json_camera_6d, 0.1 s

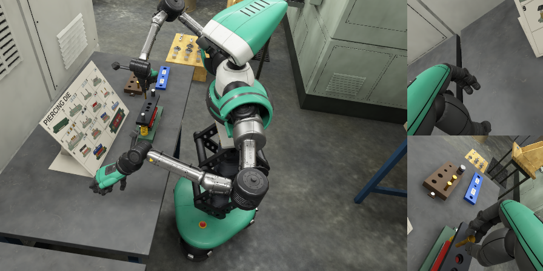R -262 -211 1307, -10 65 75, 10 -75 66, 4, tips 15 36 124, 24 57 125, 6 54 125, -10 43 56, -22 42 51. L -310 176 977, -11 70 71, 98 -2 18, 54, tips 15 -12 124, 24 -81 126, 6 -82 126, -10 -40 66, -21 -39 59. Base. Camera 1849, 11 -70 -70
{"right": {"position": [-0.262, -0.211, 1.307], "rotation": [-0.990, -0.139, -0.010, 0.098, -0.746, 0.659], "gripper": 0.004, "thumb": [0.015, 0.036, 0.124], "index": [0.024, 0.057, 0.125], "middle": [0.006, 0.054, 0.125], "ring": [-0.010, 0.043, 0.056], "little": [-0.022, 0.042, 0.051]}, "left": {"position": [-0.310, 0.176, 0.977], "rotation": [-0.140, -0.714, 0.686, 0.984, -0.025, 0.175], "gripper": 0.054, "thumb": [0.015, -0.012, 0.124], "index": [0.024, -0.081, 0.126], "middle": [0.006, -0.082, 0.126], "ring": [-0.010, -0.040, 0.066], "little": [-0.021, -0.039, 0.059]}, "base": [0.000, 0.000, 0.000]}

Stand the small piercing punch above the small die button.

{"right": {"position": [-0.253, -0.182, 1.279], "rotation": [-0.993, -0.039, -0.108, -0.041, -0.753, 0.657], "gripper": 0.000, "thumb": [0.016, 0.049, 0.120], "index": [0.021, 0.048, 0.122], "middle": [0.006, 0.049, 0.123], "ring": [-0.011, 0.042, 0.056], "little": [-0.022, 0.042, 0.051]}, "left": {"position": [-0.310, 0.176, 0.976], "rotation": [-0.140, -0.715, 0.685, 0.984, -0.024, 0.176], "gripper": 0.054, "thumb": [0.015, -0.011, 0.125], "index": [0.024, -0.081, 0.126], "middle": [0.006, -0.082, 0.126], "ring": [-0.010, -0.040, 0.066], "little": [-0.021, -0.039, 0.059]}, "base": [0.000, 0.000, 0.000]}
